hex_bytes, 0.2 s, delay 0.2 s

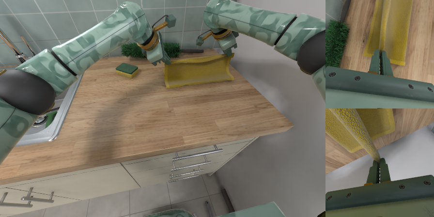R 294 249 542, 59 75 29, -15 -25 96, 4. L 19 249 476, 48 75 45, 14 43 -89, 4. Camera 1264, 0 76 65, 100 0 0

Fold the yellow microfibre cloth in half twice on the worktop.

8B98A28DC7B680583EFFF76C7BB8CE88E803861FFF
